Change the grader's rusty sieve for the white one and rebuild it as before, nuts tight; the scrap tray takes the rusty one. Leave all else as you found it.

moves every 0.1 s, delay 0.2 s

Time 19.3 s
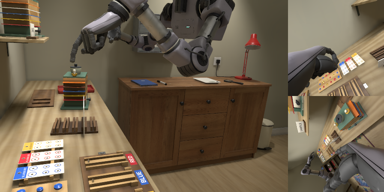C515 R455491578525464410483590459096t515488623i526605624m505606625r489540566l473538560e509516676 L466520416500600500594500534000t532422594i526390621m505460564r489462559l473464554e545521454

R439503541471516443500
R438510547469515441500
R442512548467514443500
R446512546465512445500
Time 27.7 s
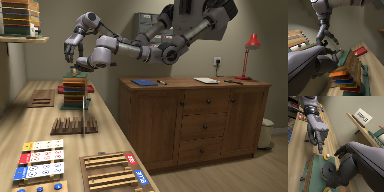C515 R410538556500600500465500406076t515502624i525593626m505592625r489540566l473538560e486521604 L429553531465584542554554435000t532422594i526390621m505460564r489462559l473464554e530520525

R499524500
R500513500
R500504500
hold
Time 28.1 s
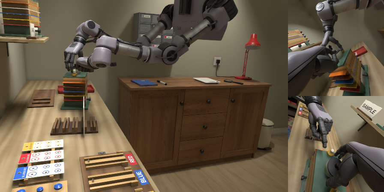C515 R410548556500600500465500406076t515502624i525593626m505592625r489540566l473538560e488523605 L429553531465584542554554435000t532422594i526390621m505460564r489462559l473464554e530520525

Rt500503500m500498500
Rt500506500i500496500m500495500
Rt500506500
Rt500506500i500496500m500495500
Rt500505500i500496500m500495500
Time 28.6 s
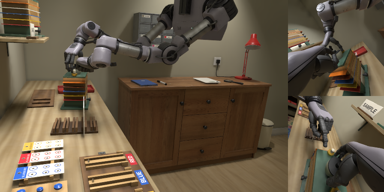C515 R410548556500600500465500406068t515506624i524590626m505588625r489540566l473538560e488523605 L429553531465584542554554435000t532422594i526390621m505460564r489462559l473464554e530520525

Rt500505500i500496500m500495500
Rt500505500i500496500m500495500
Rt500499500i500496500m500495500
Ri500496500m500495500
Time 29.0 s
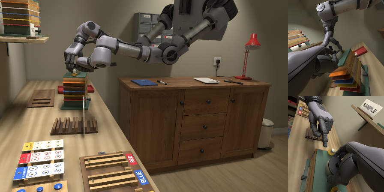C515 R410548556500600500465500406058t515511624i524585626m505582625r489540566l473538560e488523605 L429553531465584542554554435000t532422594i526390621m505460564r489462559l473464554e530520525

Ri500496500m500495500
Ri500495500m500495500
Ri500495500m500501500
Rt500501500i500495500
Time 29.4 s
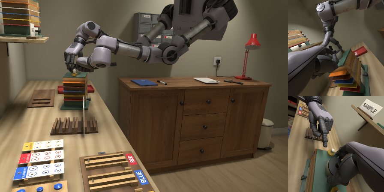C515 R410548556500600500465500406055t515508624i523579626m505577626r489540566l473538560e488523605 L429553531465584542554554435000t532422594i526390621m505460564r489462559l473464554e530520525

Ri499494500
Ri500498500
Rt500507500i500498499m500497499
Rt501513500i500496499m500494499r500500497l500500498
Rt501517499i499493499m500492499
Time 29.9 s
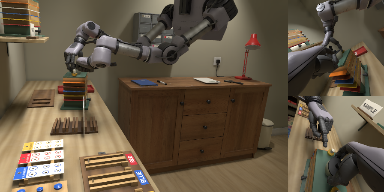C515 R410548556500600500465500406054t515509624i523576626m505579625r489540566l473538560e488523605 L429553531465584542554554435000t532422594i526390621m505460564r489462559l473464554e530520525

Ri499492499m500493499r500500497l500500497
Rt501515498i499490498m500492498r500500497
Rr500500497l500500498
Rr500500497l500500498
hold
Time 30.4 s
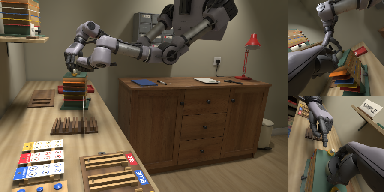C515 R410548556500600500465500406050t515511624i523576625m505577625r489540562l473538556e488523605 L429553531465584542554554435000t532422594i526390621m505460564r489462559l473464554e530520525

R500499500t501516499i499492499r500501497l500500498
R500492500
R500483501500501500500r500501498l500501498
R499474506500505500500
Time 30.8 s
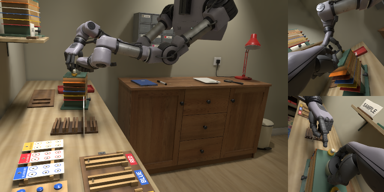C515 R410547556500600500465500406051t515511624i523575625m505576625r488541558l473538554e488523605 L430553531465584542554554435000t532422594i526390621m505460564r489462559l473464554e530520525

R499471513500510500500r500501499l500501498
R499480520500514500500
R499490523500517500500
R499494525500518500500t502516498r500501499l500501499
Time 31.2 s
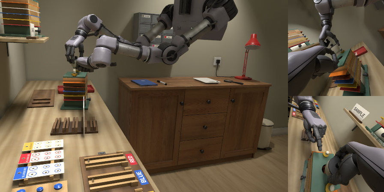C515 R410537561500600500453500412050t515511624i523575625m505576625r488542557l473539552e488524607 L429553531465584542554554435000t532422594i526390621m505460564r489462559l473464554e530520525

R498495525500518500500
R498495525500518500500
R498496525500519499500
R498502525501519499500
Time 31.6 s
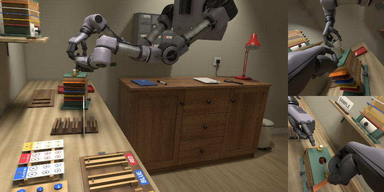C515 R410534572499600499430499429050t515511624i523575625m505576625r488543556l472540551e490528611 L429553531466584542554554435000t532422594i526390621m505460564r489462559l473464554e530520525

R498509525501518500500
R499522525501518500500
R499533524500517500500
R499543521500515500500
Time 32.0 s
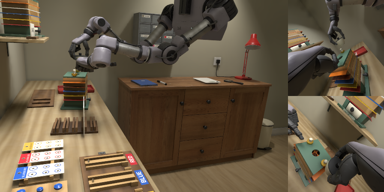C515 R409539583500600500413500451050t515511624i523575625m505576625r488543556l472540551e494533616 L429553531465584542554554435000t532422594i526390621m505460564r489462559l473464554e530520525

R499549518501513500500
R499551514501511501500
R499553512500509501500
R500553512500509500500
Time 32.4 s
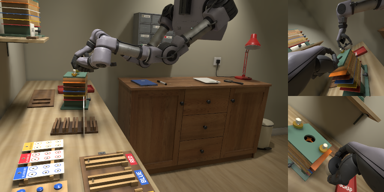C515 R409559592500600500405500470050t515511624i523575625m505576625r488543556l472540551e503540623 L429553531465584542554554435000t532422594i526390621m505460564r489462559l473464554e530520525

R500553512500509500500
R500549509500507501500
R500542506500504501500
R500529502
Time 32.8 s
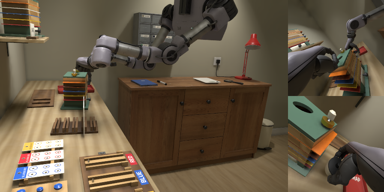C515 R409581596500600500402500482050t515511624i523575625m505576625r488543556l472540551e509544627 L429553531465584542554554435000t532422594i526390621m505460564r489462559l473464554e530520525

R500517501t501512499i500494499m500495499
R499507500t500504500i500498500m500498500
Rt500499500i500501500m500501500
hold
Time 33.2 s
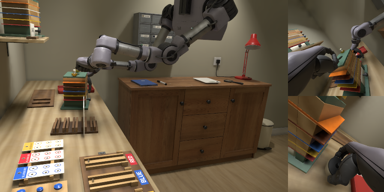C515 R409590597500600500401500483051t515510624i523576625m505577625r488543556l472540551e510544627 L429553531465584542554554435000t532422594i526390621m505460564r489462559l473464554e530520525

Ri500501500m500501500
Rt500499500i500501500m500501500
Rt500497500i500503500m500503500
Rt500494500i501508500m500508500r500499503l500499502
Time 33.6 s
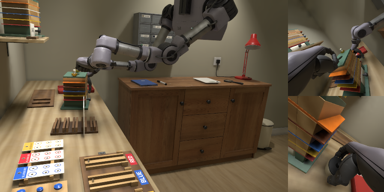C515 R409590597500600500401500483055t515508624i523578625m505579625r488543556l472540551e510544627 L429553531465584542554554435000t532422594i526390621m505460564r489462559l473464554e530520525

Rt500492500i501512500m500511500r500499505l500499504
Rt500493500i501512500m500511500r500499505l500499505
Rt500497500r500499506l500499505
Rr500499505l500499504
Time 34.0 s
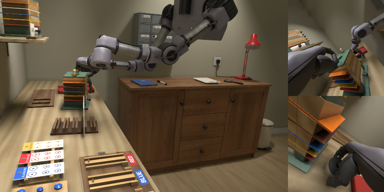C515 R409590597500600500401500483075t515500624i524591626m505591625r488542561l473538555e510544627 L429553531465584542554554435000t532422594i526390621m505460564r489462559l473464554e530520525

Rt500501500r500499504l500499503
hold
Rl500500501
hold
hold
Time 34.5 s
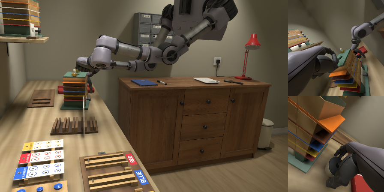C515 R409590597500600500401500483077t515501624i525592625m505592625r489540565l473537559e510544627 L429553531465584542554554435000t532422594i526390621m505460564r489462559l473464554e530520525

R500481500
R501462499t500502500i500499500m500498500r500500501
R502452497500498500500t500506500i500495500m500495500
R506449493500495499500t500509500i499492500m500491500
R512450487500491499500t500511500i499490500m500490500
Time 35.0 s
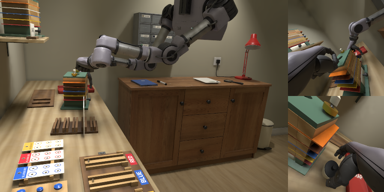C515 R410574596499600500402499481070t515504624i524589625m505589625r489540566l473538559e509544627 L429553531465584542554554435000t532422594i526390621m505460564r489462559l473464554e530520525

R516452482500488500500t500511500i499489500m500489500
R517455478500486500500t500511500i499489500m500489500
R516457475500484499500t500510500i499489500m500489500
R511462471500482499500t500509500i500495500m500495500
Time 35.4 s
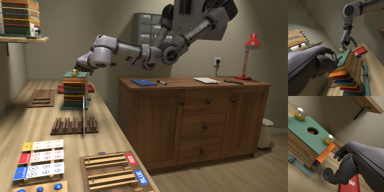C515 R415556589499600500406499466046t515516624i523577626m505577625r489540566l473538559e508542621 L430553531466584542554554435000t532422594i526390621m505460564r489462559l473464554e530520525

R507470467500481499500t500502500i500495500m500495500
R503479466500482499500t500503500i500497500
R500485464500482500500m500498500r500500499
R497491463500482500500t501507499i500496499m500497499r500500498l500500499
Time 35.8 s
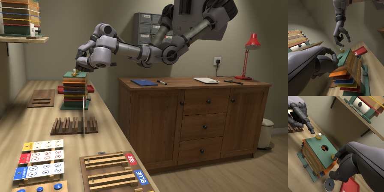C515 R419543576500600500418500442032t515523624i523570626m505569625r489540566l473538559e502536610 L429553531465584542554554435000t532422594i526390621m505460564r489462559l473464554e530520525

R495494463500481500500t500502500i500499500m500499500r500499500l500500501
R494495462499481500500r500500501
R494495462499482500500r500500501l500500501
R495495463500482500500t500499500
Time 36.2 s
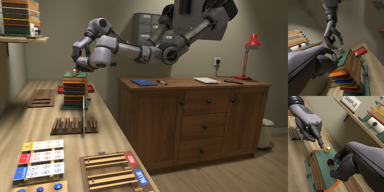C515 R416539559500600500438500422027t515526624i522568625m505568625r489540566l473538560e496528602 L429553531465584542554554435000t532422594i526390621m505460564r489462559l473464554e530520525

R495497464500482500500
R495503470499486500500
R497509477499489500500
R499508488
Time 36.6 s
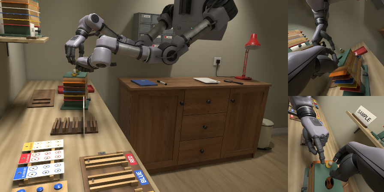C515 R414539544500600500460500408028t515526624i522568625m505568625r489540566l473538560e490518595 L429553531465584542554554435000t532422594i526390621m505460564r489462559l473464554e530520525

R499503496499498501500
R500500500
hold
R500502501 L500502500
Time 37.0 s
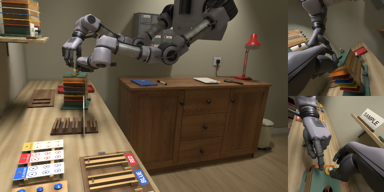C515 R413541541500600500465499406028t515525624i522568625m505568625r489540566l473538560e489517594 L429553531465584542554554435000t532422594i526390621m505460564r489462559l473464554e530520525

R500510501 L500513499
R500518502501501499500 L500524499
R501519502 L500523500
R500515501500500500500 L499518500
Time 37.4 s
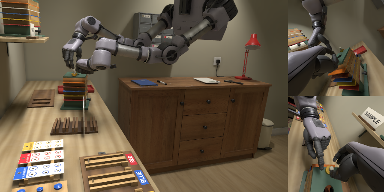C515 R413545541500600500465500406028t515525624i522568625m505568625r489540566l473538560e490518595 L429558531466584542554554435000t532422594i526390621m505460564r489462559l473464554e529519524

R500507500 L500514500
L500513499
L500514500
L501515501500500500500i500502501
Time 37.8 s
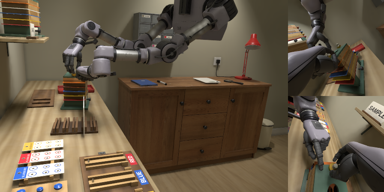C515 R413549542500600500465500406028t515525624i522568625m505568625r489540566l473538560e491519596 L429565531465584542553555436000t532422594i527386619m505460564r489462559l473464554e528516522

Rt500502500i500498500m500499500 L501512501
Rt500505500i499495500m500495500 Li499509505
Ri499495500 L501507502i499513507
Rt500504500i499494500m500495500 Li498514507
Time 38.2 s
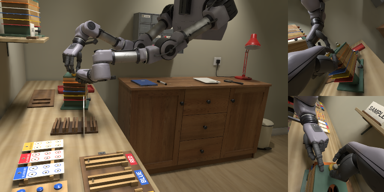C515 R413549541500600500465500406024t515527624i522566626m505566625r489540566l473538560e491519596 L429567530464582544552557436000t532422594i528377615m505460564r489462559l473464554e527514520

Rt500504500i499494500m500495500 Li498516508
Rt500504500i499494500m500495500 Li498517508
Rt500504500i499494500m500495500 Li498518508
Rt500504500i499494500m500495500 Li498519508
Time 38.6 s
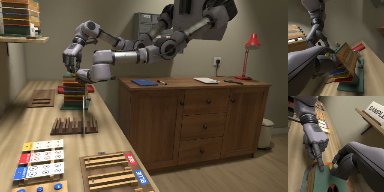C515 R413549541500600500465500406012t515533624i521559626m505560625r489540566l473538560e491519596 L429567530464582544552557437000t532422594i528378616m505460564r489462559l473464554e527514520

Rt500499500i500498499m500495500 Li498521509
Rt501509497i500494497m500496498r500500499l500500499 Li498521509
Rt503527488i499486493m500489493r500500497l500500498 Li498523509
Rt505540479i498479490m500483489l500500497 L502508502i497526509
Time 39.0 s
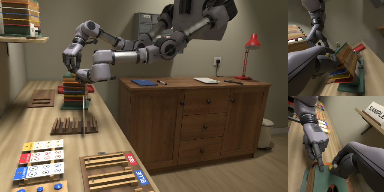C515 R413548541500600500465500406008t515533624i521556625m505556626r489540566l473538560e491519596 L429567530463582544552558437000t532422594i528379617m505460564r489462559l473464554e527514520

Rt504532485i499484493m500486492r500500497 Li497526509
Rt504532485i499483493m500485492r500500497l500500498 Li497527509
Rt503534482i499482492m500482490l500500498 Li497527508
Rt503538478i498480490m500480488r500500497l500500498 Li497528508
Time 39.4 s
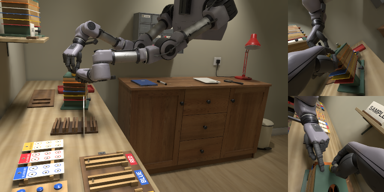C515 R413549541500600500465500406003t517537623i521553625m505556625r489540562l473538557e491519596 L429566531463582545552558437000t532422594i527381618m505460564r489462559l473464554e527514520

Rt503539476i498479489m500479487l500500498 Li497529508
Rt502531484i499484493m500484491 Li497530508
Rt500511496i500495498m500494497r500500501l500500501 Li497531508
Rt500499500i500501500m500500501 Li497532507
Rt500499500m500501500 Li497533507
Ri500500499 Li497533507
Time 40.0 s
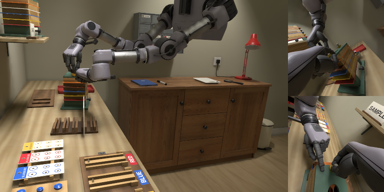C515 R413549541500600500465500406005t517536624i521555625m505557625r489540560l473538555e491519596 L428566531463581545552558437000t532422594i527384619m505460564r489462559l473464554e527514520

Rt500500499i500500499m500501499
Rt500498500i500502500m500503500 Li497533507
Rt499494500i501508500m500507500r500500502l500500501
Rt498493500i501510500m500507500r500500504l500500502 Li497534507
Rt498496501i501509500m500503500r500500504l500500503
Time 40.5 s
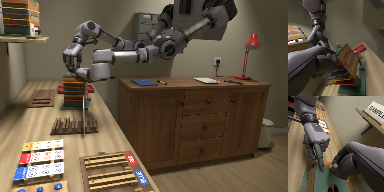C515 R413548542500600500465500406016t517531624i522561625m505563625r489540562l473538556e491519596 L428565531463581545551558437000t532422594i527386619m505460564r489462559l473464554e527514520

Rt498500500i500503500r500500503
R501501500i500499500r500500502
Rt499502500i500500501m500499500l500500501
Rt500504500i500497500m500496500
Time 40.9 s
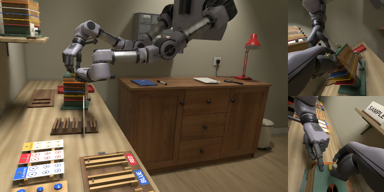C515 R413548542500600500465500406021t515530624i522566625m505564625r489540566l473538559e491519596 L428565531463581545551559437000t532422594i527386619m505460564r489462559l473464554e527514520

Ri500496500m500496500
Rt500503500i499495500m500495500
Rt500503500i500496500m500495500
Ri500495500m500495500 Li497533507
Rt500499500i500495500m500495500
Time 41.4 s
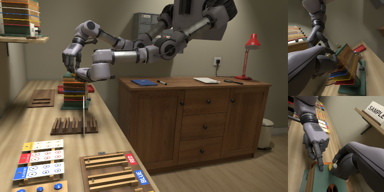C515 R413548542500600500465500406012t515533624i522561625m505559625r489540566l473538559e490519596 L428565531463581545551559437000t532422594i527386619m505460564r489462559l473464554e527514520

Rt500498500i500495500m500495500
Rt501509497i500496498m500496498
Rt503527490i499488494m500489493r500500498l500500498
Rt505541479i498481490m500482488r500500497
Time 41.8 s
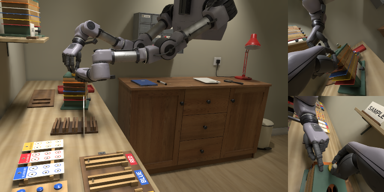C515 R413548541500600500465500406009t515532624i521557626m505555626r489540566l473538559e490519596 L428565531463581545551558437000t532422594i527386619m505460564r489462559l473464554e527514520

Rt506542476i498478489m500480487l500500497
Rr500500497
Rr500500497l500500498
Rl500500498
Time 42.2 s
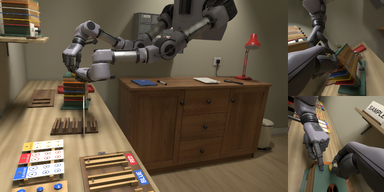C515 R413549542500600500465500406004t514537623i521557624m505554624r489540562l473538556e491519596 L428565531463581545551559437000t532422594i527386619m505460564r489462559l473464554e527514520

Rt508540477r500500497l500500498
Li497532507
Rr500501497l500501498
R501496500
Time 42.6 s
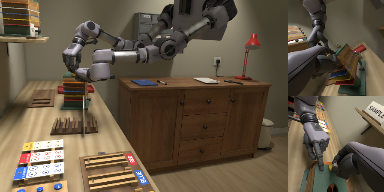C515 R413549542500600500465500406004t514537623i521557624m505554624r489540559l473538554e491519596 L428565531463581545551558437000t532422594i527386619m505460564r489462559l473464554e527514520

R501492500
R501489499r500501499l500501498
R501485499
R502489500
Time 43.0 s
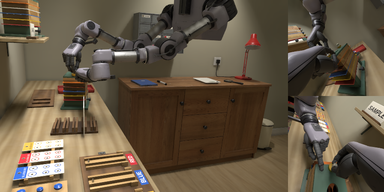C515 R413545541500600500465500406003t516538623i521557625m505554624r488542557l473539552e490519595 L428565531463581545551558437000t532422594i527386619m505460564r489462559l473464554e527514520

R502490501
R501493500t504539476m500482489r500501499l500501500
hold
hold
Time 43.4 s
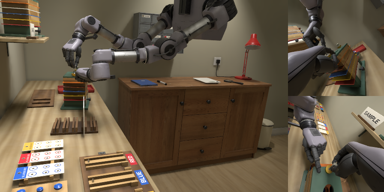C515 R413541542500600500465500406003t518538623i521558625m505553624r488542556l472539551e489517595 L428565531463581545551558437000t532422594i527386619m505460564r489462559l473464554e527514520

hold
Rt502536478i498473487m500485490
Rt502531481i497467484m500496498
R503502500i497465483m500503503
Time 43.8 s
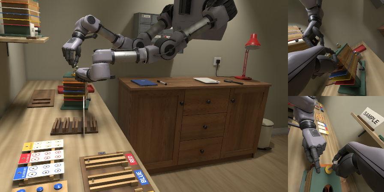C515 R413541542500600500465500406000t516545620i522563626m505541617r488543556l472540551e489517595 L428565531463581545551558437000t532422594i527386619m505460564r489462559l473464554e527514520

hold
hold
hold
R494499516500505500500t502524487i498473488m500507505l500500499
R485497533500509500500t501517492i498477491m500511507
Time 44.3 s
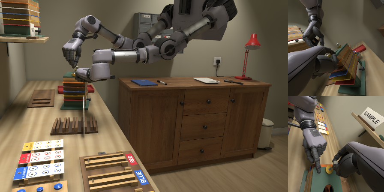C515 R413542542500600500465500406000t516545620i522564626m505541617r488543556l472540551e490517595 L428565531463581545551558437000t532422594i527386619m505460564r489462559l473464554e527514520

R480497544500511500500t500511495i498479492m500514508
R479496545500512500500t499508497i498480493m500515509
R479499546500512499500t498505498i498481493m500516508
R478502547500512500500t498503499i499482494
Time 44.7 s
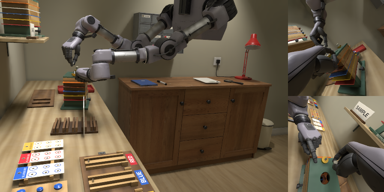C515 R406540556500600500453500412000t516545621i522565627m505543619r488543556l472540550e486521605 L428565531463581545551558437000t532422594i527386619m505460564r489462559l473464554e527514520

R479511545500512500500t498502499i499483494m500515507
R481520541501512500500t501504499i499483495m500516508
R483531537501510500500t501503499i499484495m500508504
R486539531500508500500t500503499
